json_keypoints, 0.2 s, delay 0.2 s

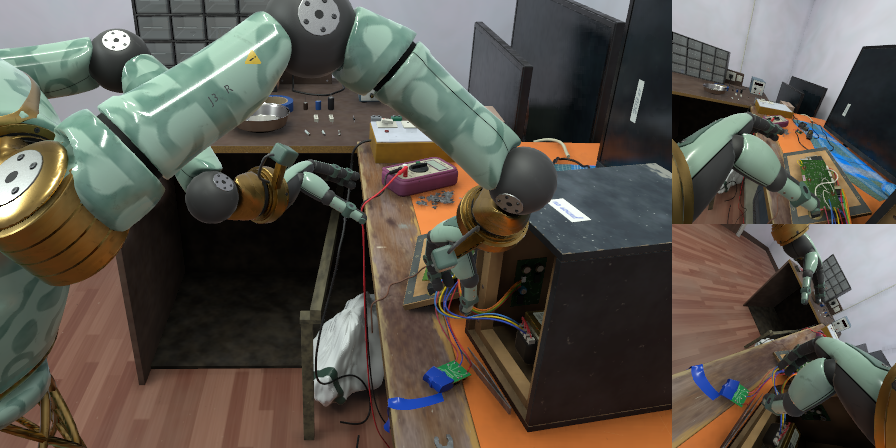R 435 -293 128, 12 -6 -99, 41 91 0, 38, tips 13 16 104, 18 66 105, 4 67 105. L 471 -112 173, 71 -58 -40, -66 -75 -8, 81, tips 13 10 103, 18 -89 104, 3 -90 105. Camera -71 -603 517, 64 62 -47, 70 -72 0
{"right": {"points": [420.8, -286.6, 247.1, 423.5, -319.7, 128.2, 447.4, -267.1, 128.2], "thumb": [12.9, 16.3, 103.9], "index": [17.7, 66.3, 105.2], "middle": [3.5, 67.1, 105.2]}, "left": {"points": [386.0, -42.7, 221.7, 438.1, -149.8, 169.2, 504.1, -74.3, 177.0], "thumb": [12.7, 10.3, 103.3], "index": [17.8, -89.0, 104.3], "middle": [3.5, -89.5, 105.3]}}

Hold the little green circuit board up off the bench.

{"right": {"points": [422.2, -284.2, 244.7, 425.1, -320.7, 126.0, 450.1, -261.8, 125.8], "thumb": [12.7, 11.4, 103.6], "index": [17.7, 67.9, 105.7], "middle": [3.5, 68.2, 105.4]}, "left": {"points": [377.3, -47.0, 199.3, 441.1, -155.7, 167.0, 500.6, -74.6, 168.4]}}
